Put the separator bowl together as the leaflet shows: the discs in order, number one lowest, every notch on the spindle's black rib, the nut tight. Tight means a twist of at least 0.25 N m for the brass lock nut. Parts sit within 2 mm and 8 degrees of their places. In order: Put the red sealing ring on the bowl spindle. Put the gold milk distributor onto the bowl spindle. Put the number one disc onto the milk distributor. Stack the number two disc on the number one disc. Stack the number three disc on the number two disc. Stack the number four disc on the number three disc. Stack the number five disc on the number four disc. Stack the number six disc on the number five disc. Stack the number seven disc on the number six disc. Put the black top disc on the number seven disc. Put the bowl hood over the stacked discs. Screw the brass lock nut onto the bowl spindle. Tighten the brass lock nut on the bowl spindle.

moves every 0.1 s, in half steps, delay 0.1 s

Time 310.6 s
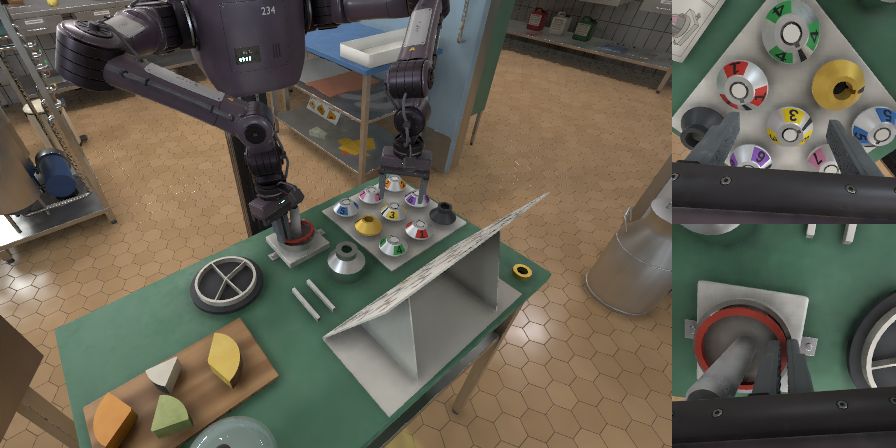C542 R469654408511599491437500422006e397548410 L541640429500600500402500522084e554543498

hold
R496500505502500503510
R496498505501498502507
R498498504500498500500
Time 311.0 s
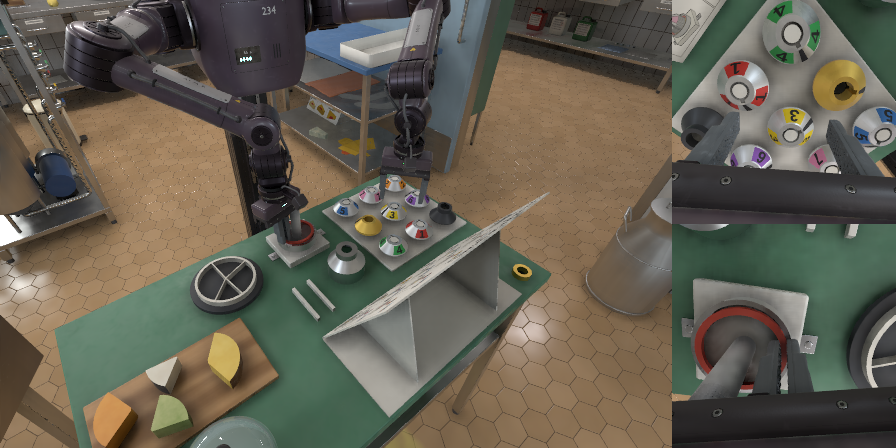C542 R469655408505600496437500422006e401549411 L541640429500600500402500522084e554543498

hold
R495498504
hold
hold
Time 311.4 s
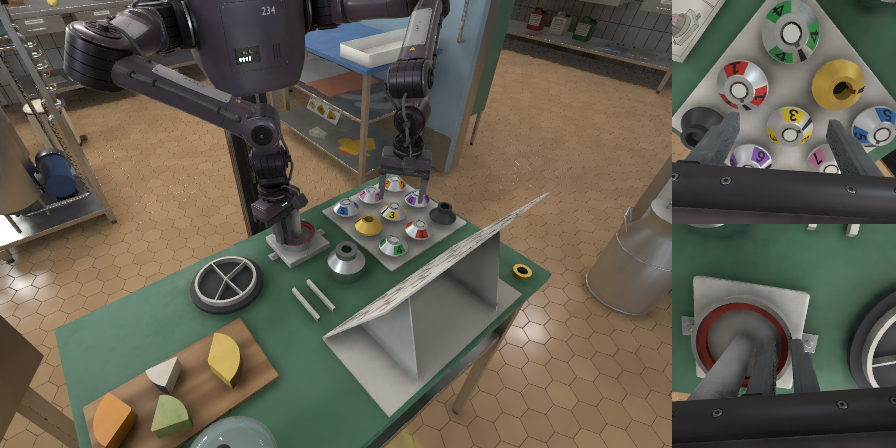C542 R469655408505600495437500422013e400549411 L541640429500600500402500522084e554543498

hold
R501468502 L471504502
R500434503e492466503 L444510503
R497406502e488448507 L424520503
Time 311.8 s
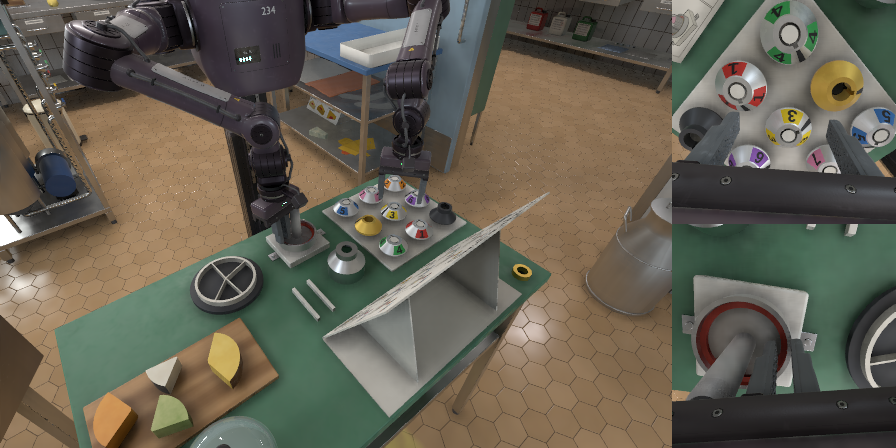C542 R469652408505600496437500422013e400548411 L539640429500600500402500522084e554544497

R492394496e482446509 L417528500
R472410473501500502500 L442536499
R448438449 L473540501
R431468430502500503500 L493526500
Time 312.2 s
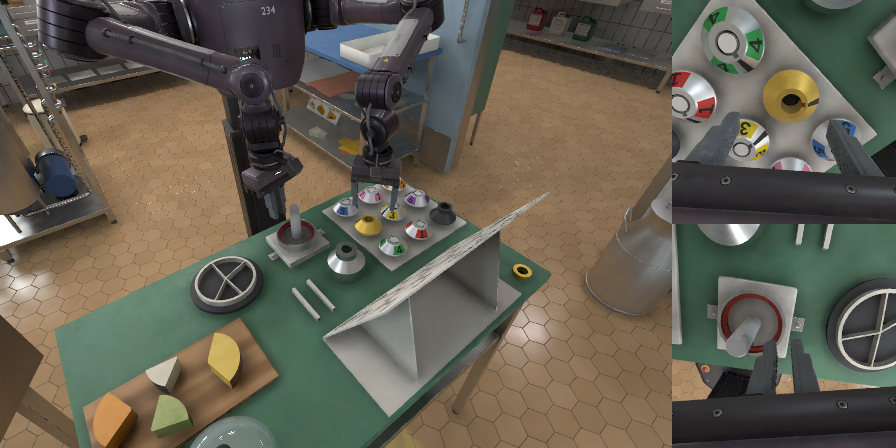C542 R465630404505600496438500422013e390535413 L523648429500600500402500522084e550549491

R421490420504500505500e454496505
R418498419e459500506
R418498419502500503500e466502506
R419498421e480504503
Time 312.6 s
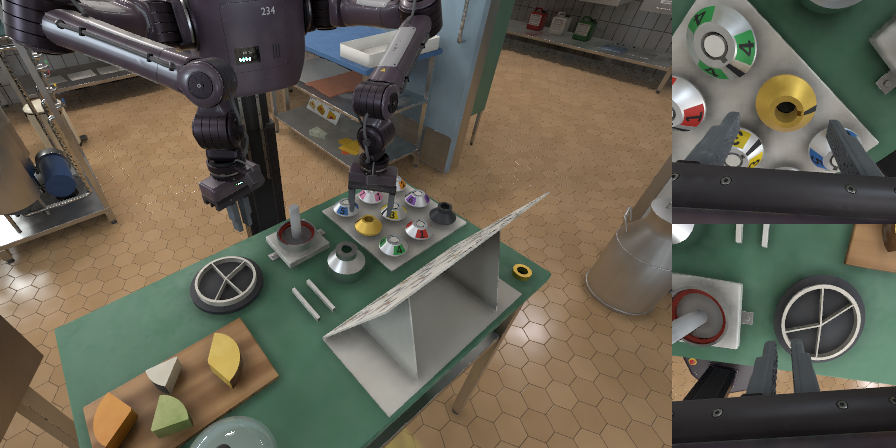C542 R448628386503600498438500422013e379535414 L522650429500600500402500522084e550550491

R423498423501502504500e488504501
R435500439e497504500 L500500503
R454500457500500503500
R477498480
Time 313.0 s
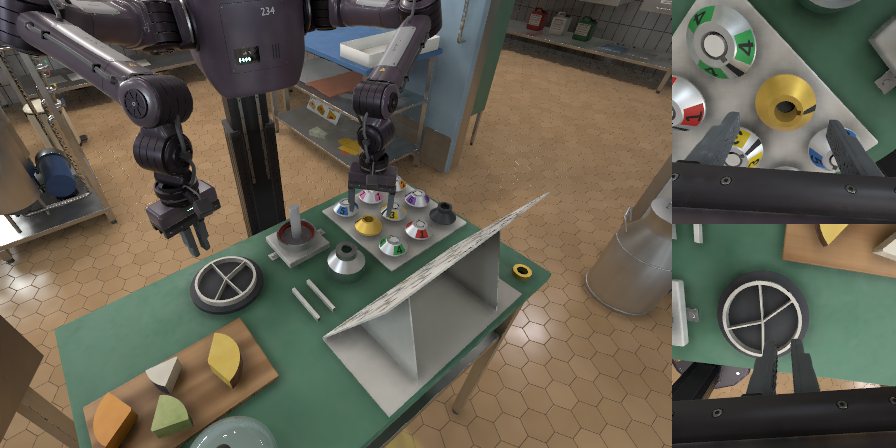C542 R432628370501600500437500422013e375535415 L522650429500600500402500522084e550550491

hold
hold
hold
hold
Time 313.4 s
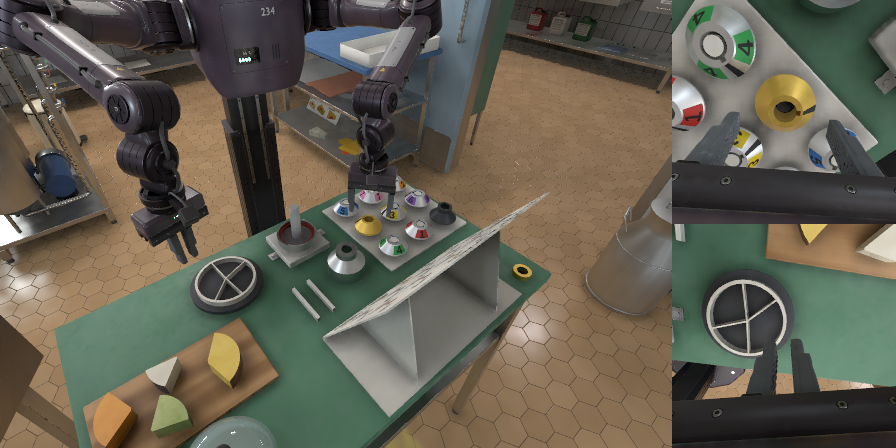C542 R430628369500600499437500422013e375535415 L522650429500600500402500522084e550550491

R501498502
L500514500
L498538497
L496552498498498501500
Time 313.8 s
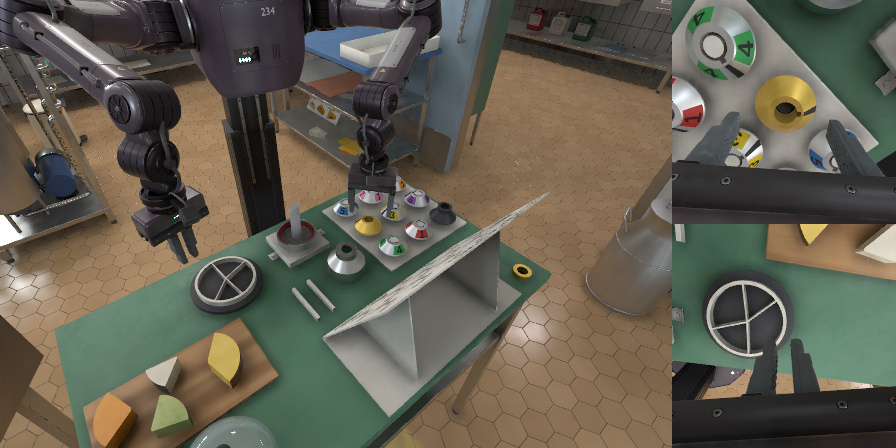C542 R430628368500600499437500422013e376535415 L522651429500600500402500522084e550550490

L497550500e489526486
L501534502500500500500
hold
hold
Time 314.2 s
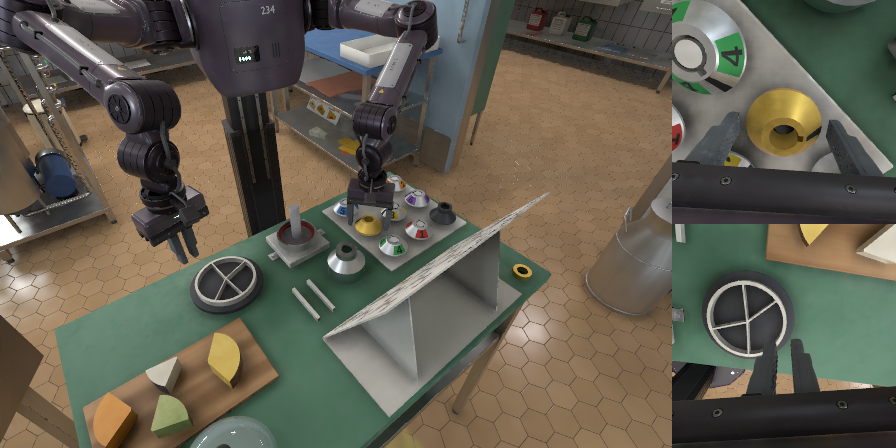C542 R430628368500600499437500422013e376535415 L522662428500600500402500521084e547556488

L500498503498500501474
hold
L501498504500500500500
hold
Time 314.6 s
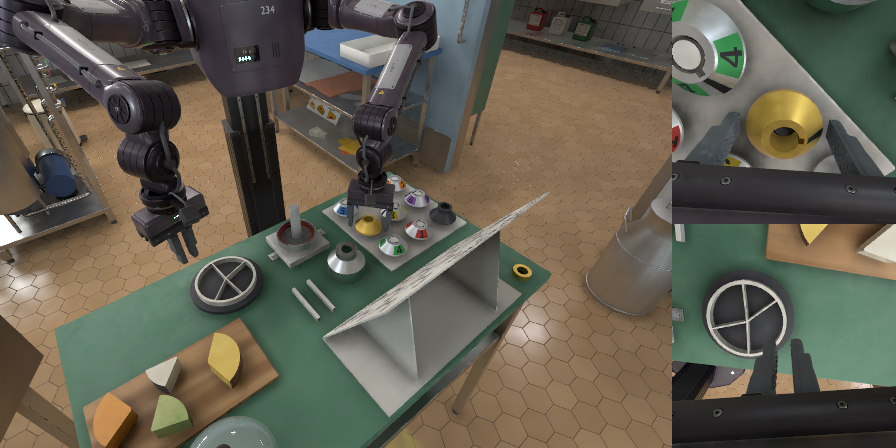C542 R430628368500600499437500422013e376535415 L522662428499600500402499521073e548556488

L500498503
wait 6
L498498501
hold
L500498503
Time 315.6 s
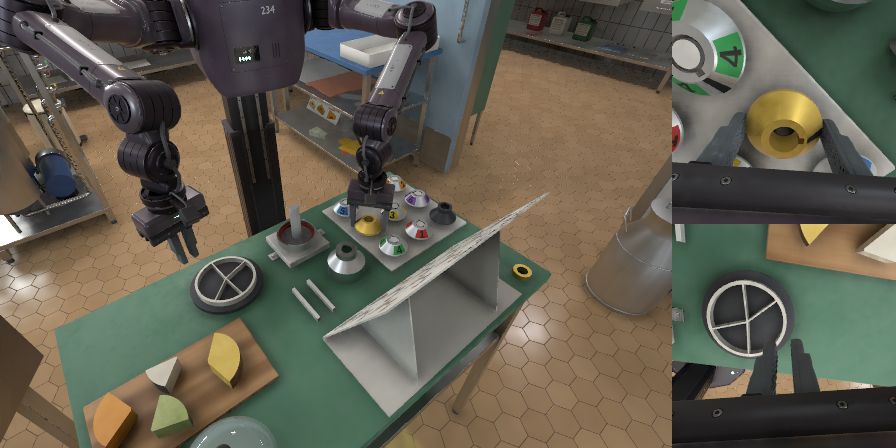C542 R430628368500600499437500422013e376535415 L522662428499600500402500521071e547556488

hold
L501494504
L501476504
L498452501
L483428498500508500500
